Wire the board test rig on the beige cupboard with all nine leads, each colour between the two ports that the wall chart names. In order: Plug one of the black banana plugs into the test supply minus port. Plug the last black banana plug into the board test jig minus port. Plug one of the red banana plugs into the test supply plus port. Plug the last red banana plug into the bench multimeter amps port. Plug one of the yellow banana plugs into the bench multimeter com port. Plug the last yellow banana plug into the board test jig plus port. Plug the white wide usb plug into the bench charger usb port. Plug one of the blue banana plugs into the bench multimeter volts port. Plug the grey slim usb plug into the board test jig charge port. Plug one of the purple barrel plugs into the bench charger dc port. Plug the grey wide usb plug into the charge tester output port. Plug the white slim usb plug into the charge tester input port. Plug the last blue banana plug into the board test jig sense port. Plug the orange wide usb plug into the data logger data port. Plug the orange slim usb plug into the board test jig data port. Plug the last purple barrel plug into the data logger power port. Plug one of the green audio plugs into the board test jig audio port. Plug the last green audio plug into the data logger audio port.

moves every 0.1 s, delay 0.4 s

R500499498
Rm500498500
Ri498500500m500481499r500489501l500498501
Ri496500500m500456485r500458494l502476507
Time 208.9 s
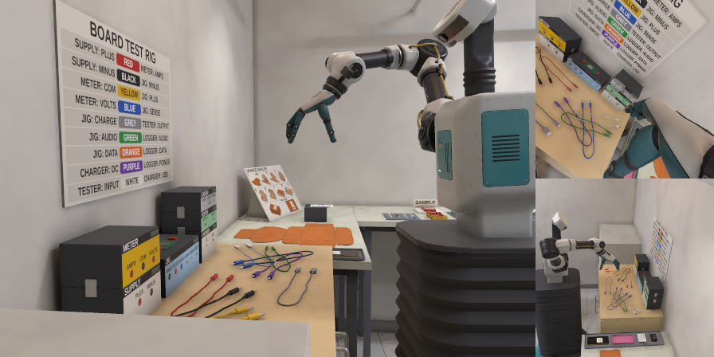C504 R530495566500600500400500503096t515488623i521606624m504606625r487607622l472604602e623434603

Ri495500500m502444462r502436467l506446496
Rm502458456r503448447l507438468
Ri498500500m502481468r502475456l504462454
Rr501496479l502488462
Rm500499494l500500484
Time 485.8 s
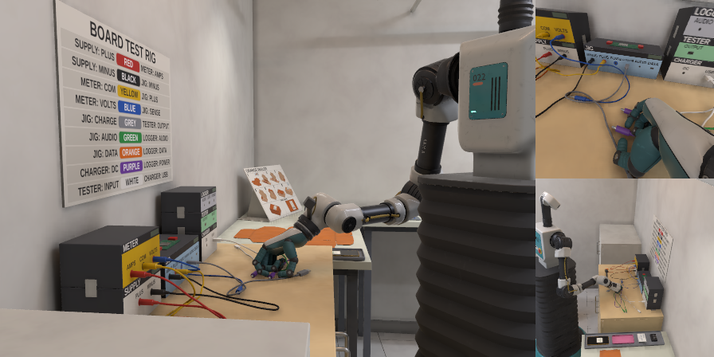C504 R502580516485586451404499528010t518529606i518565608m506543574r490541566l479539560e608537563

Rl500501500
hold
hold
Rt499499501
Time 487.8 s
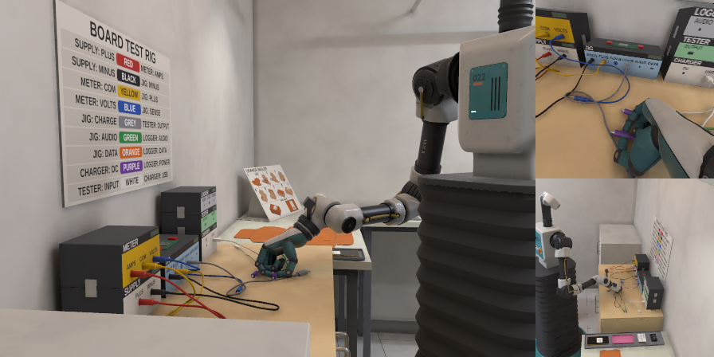C504 R502580516485586451404499528003t518531606i519555608m506543574r490541566l479539560e608537563

Rt500509496i502491496m500500497l501501498
Rm500500497r500500497l501501498
hold
Rt500510496i500490495m500500497r500501497l500500498
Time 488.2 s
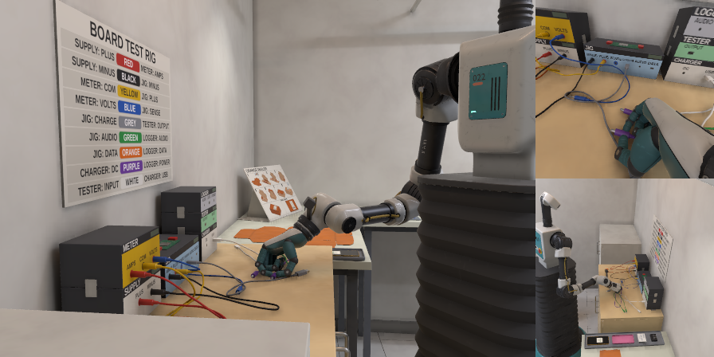C504 R502580516485586451404499528000t519534606i519555607m506543571r490541563l479540557e608537563

hold
Rm500500497r500501497l500500498
hold
hold
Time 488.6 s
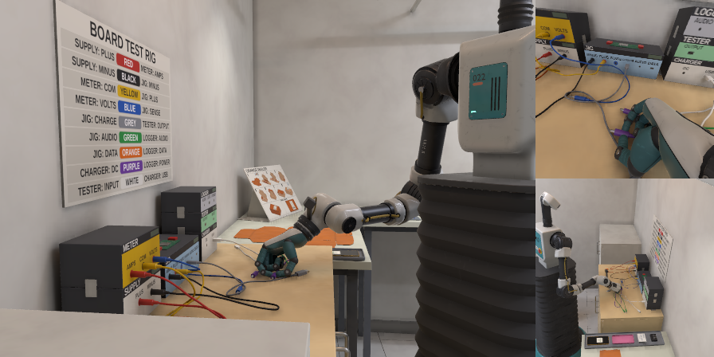C504 R502580516485586451404499528000t519534606i520555608m506543567r490541560l479540555e608537563

Rt500510495m500501499r499501499l500501499
hold
R500501499
R500497499
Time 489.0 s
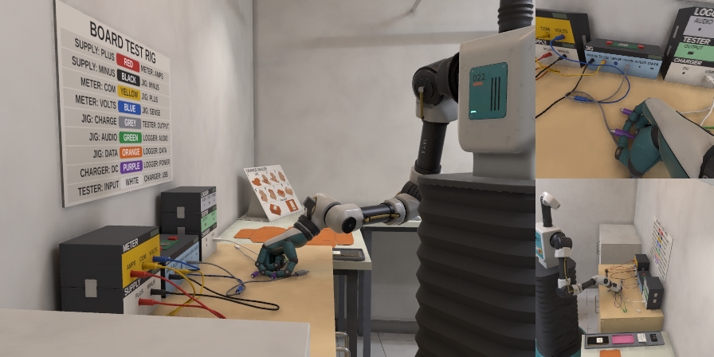C504 R502580516485586451404499528000t518534606i519555608m507543564r490542557l479541552e608537563

R500494499
R500490499
R500486499t500508497i501493496m500501499r500501499l500500499
R501483499t500505498i501495497
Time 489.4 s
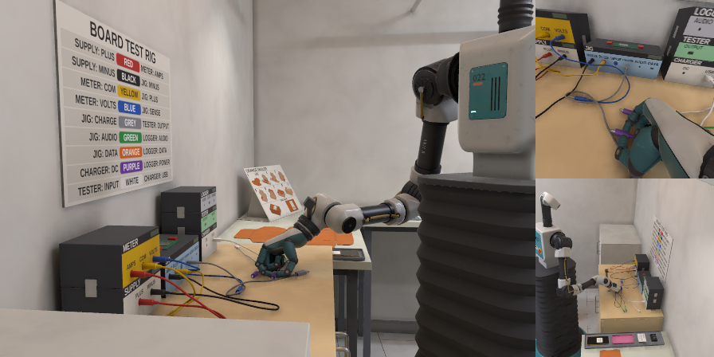C504 R502580516485586451404499528000t518534606i519555608m507544563r490542556l478542552e608537563

R502479498501503499500r500501500
R504477498504508498500m500500501r500500501
R506471498506516498500l500500501
R509466497506523498500i501494497
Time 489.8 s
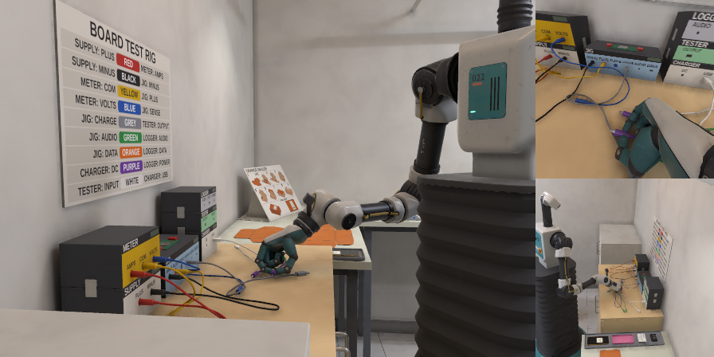C504 R502578516485586451404500528000t518534606i519555608m507545563r490543556l478542551e608537564

R511458497505524497500t500507497
R513450497506520496500t501508496i502492496l501500500
R513443499509515494500t501509496i502492495r500500499
R513441502512512491500t501510495i502491494m500500499
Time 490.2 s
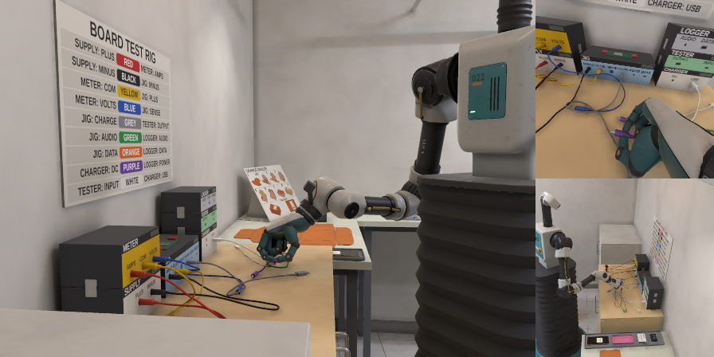C504 R503570517482588456407500537001t517534607i519555608m507545563r490543556l478542551e608538561

R511446506510515492500t501511495i501490494
R508458510504521496500
R505471516498526502500
R502480520495528507500t501511494
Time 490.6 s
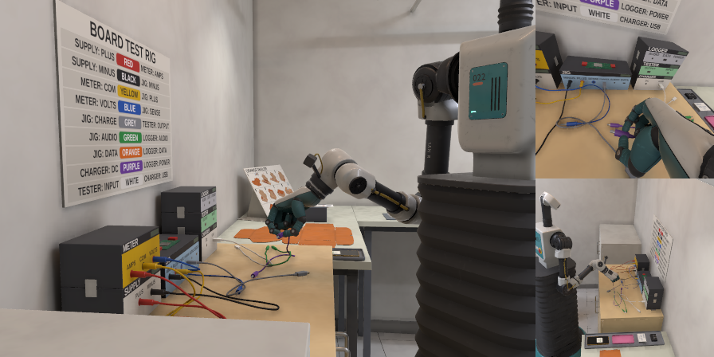C504 R508552517476592468420500560001t518534607i520555609m507545563r490543556l478542551e607544541

R499487524494527511500
R497492525494526513500t501508496i499492495
R496495525494525515500t501507497i499493496
R495497525495525517500t501505497i500495497
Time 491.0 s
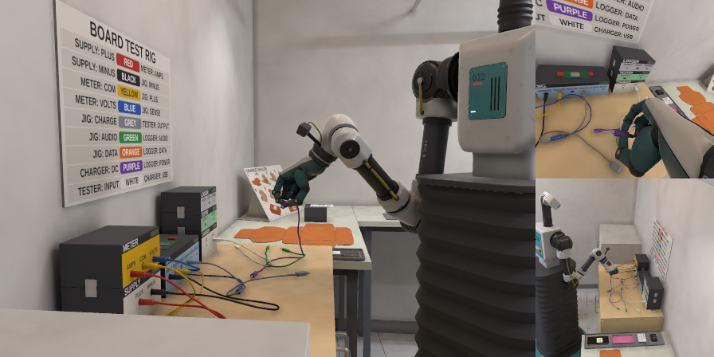C504 R511536521475595480438500578001t518534607i521555609m507545562r490543556l478542551e596544526

R494500526496524517500m500500501
R491502529498525515500
R486508533499524511500
R478515536500521507500
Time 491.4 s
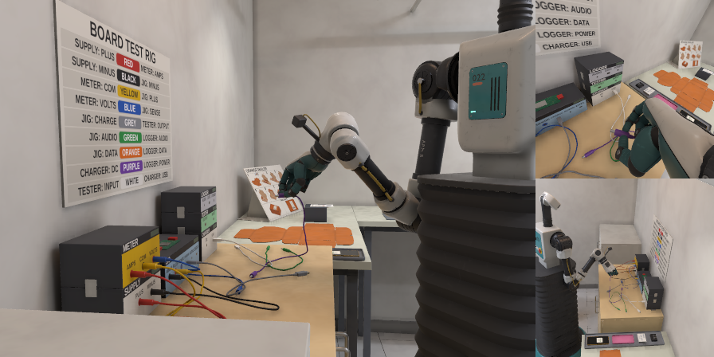C504 R509532531454587485468500595001t518534607i519555609m507545562r490543556l478542551e596544532

R470525534500515502500
R465533527500508497500
R463539519499503492500t501507497i501494497
R462541513499501489500i501493496
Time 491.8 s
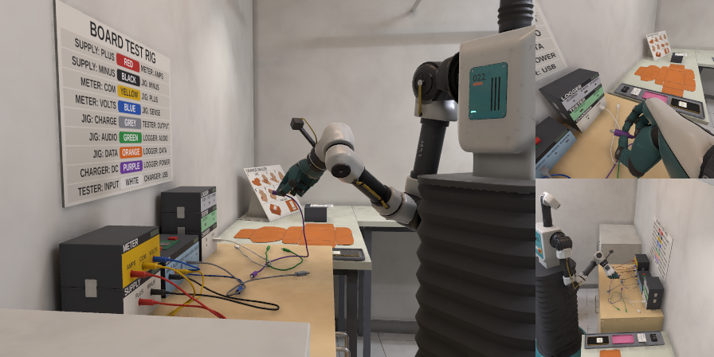C504 R505533543435576500499500600001t518534607i519555608m507545563r490543556l478542551e596543542

R462541510499500490500t500509496i501492495
R462542508499500494500i501491495
R464541508500501497500t501510495i502491494
R467537507500502497500t501511495i502490494m500500499
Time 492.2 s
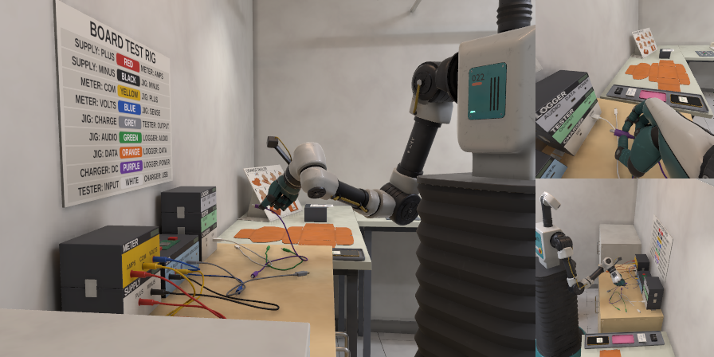C504 R493545554437577508513500599001t518534607i519555608m507545563r490543556l478542551e587539554

R473529506500503497500
R481521503500504497500
R489513501500503498500
R495505499500502499500
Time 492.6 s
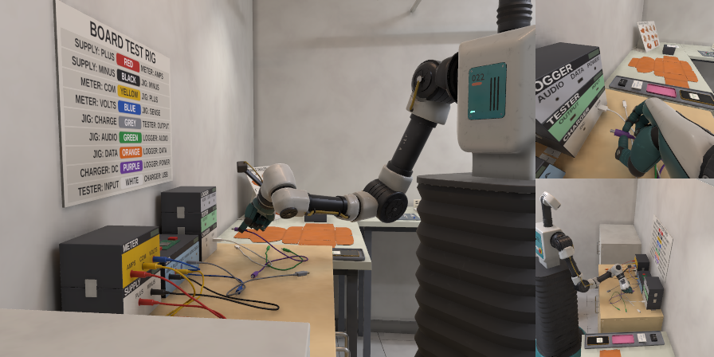C504 R478562559445583508515500599001t518534607i519555608m507545563r490543556l478542551e577537551

Rt500508496i501492496
Rt500505497i501495497
Rm500500501
hold
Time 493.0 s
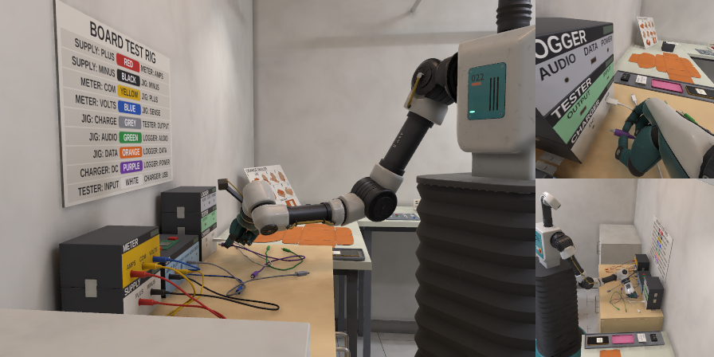C504 R470571561449585511519499598000t518534607i519555609m507545562r490543556l478542551e569535544

hold
R494498500
R486497501499501500500
R481497501499502500500
